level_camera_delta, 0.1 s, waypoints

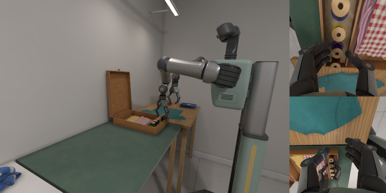R 288 253 1321, 0 100 0, 92 0 -39, 40, tips 0 -29 145, 23 28 147, 0 28 146, -23 28 147. L 164 355 1173, 1 100 0, -90 1 44, 40, tips 0 29 145, 23 -27 146, 0 -28 147, -23 -28 146. Base. Camera 437, 1 16 99, 100 -5 0

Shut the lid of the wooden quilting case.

R500500500500500500501t500500501i500500500m500501501r500499500 L500480500500501500500t500501501i500500500m500500500r500500500 B500500500
